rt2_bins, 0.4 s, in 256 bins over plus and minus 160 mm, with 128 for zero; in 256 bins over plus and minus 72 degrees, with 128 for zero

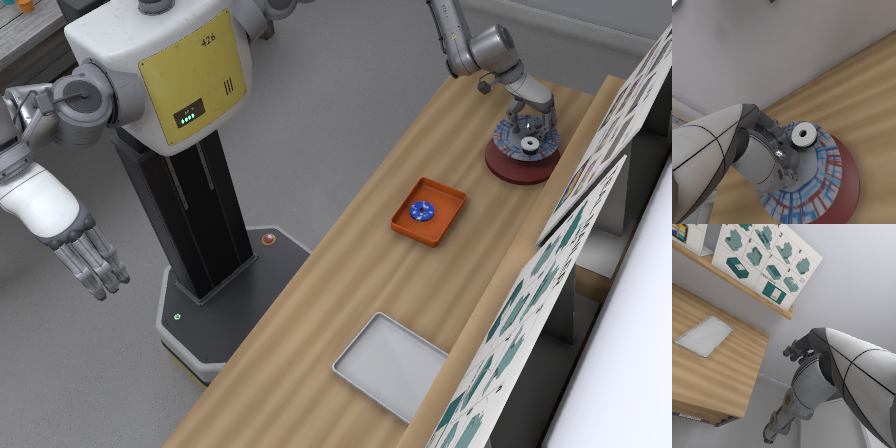R 443 -409 496, 0 0 -100, 100 0 0, 104, tips 9 -10 133, 25 112 135, 7 113 135, -11 113 131. L 577 542 93, 0 0 -100, -93 -38 0, 33, tips 15 -26 134, 26 -75 136, 6 -74 135, -11 -70 131. Base. Camera 1070 -522 1187, -46 41 -78, 73 68 -7

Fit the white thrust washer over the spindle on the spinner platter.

0 128 128 128 128 128 128 0 128 128 128 128 128 128 128 128 128 128 128 128 128 128 128 128 128 128 129 127 131 128 128 124 128 128 124 128 128 121 128 128 128 128
